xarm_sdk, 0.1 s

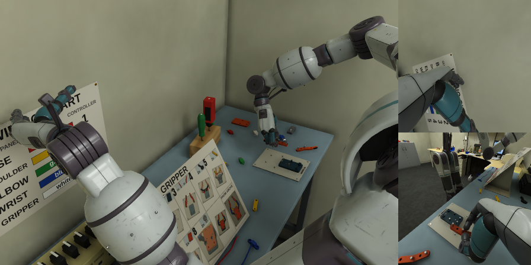R 458 -527 65, -34 -21 -92, -25 96 -13, 1, tips 24 41 133, 27 70 136, 9 56 78. L 781 247 496, 64 -77 9, -72 -55 43, 119, tips 21 14 152, 30 -130 154, 6 -130 154. Base. Camera 83 677 868, 45 -72 -52, -85 -53 0
right.set_servo_cartesian([457.9, -526.9, 64.7, -172.0, -22.3, -168.7])
right.set_gripper_position(10)
right.move_thumb(23.9, 41.4, 133.3)
right.move_index(27.1, 70.1, 135.6)
right.move_middle(8.7, 56.1, 78.4)
left.set_servo_cartesian([781.0, 247.2, 495.9, 78.3, -64.1, 50.3])
left.set_gripper_position(850)
left.move_thumb(21.4, 13.5, 151.9)
left.move_index(29.9, -129.6, 153.6)
left.move_middle(5.8, -130.1, 154.5)
base.move(0.0, 0.0, 0.0)

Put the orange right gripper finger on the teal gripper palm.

right.set_servo_cartesian([449.8, -521.0, 48.5, -179.4, -20.1, -160.5])
right.set_gripper_position(0)
right.move_thumb(24.8, 47.3, 131.1)
right.move_index(28.2, 64.2, 132.6)
right.move_middle(8.7, 55.5, 79.0)
left.set_servo_cartesian([781.0, 247.2, 496.2, 78.2, -64.1, 50.4])
left.move_thumb(21.3, 13.5, 151.9)
base.move(-0.1, -0.1, 0.0)
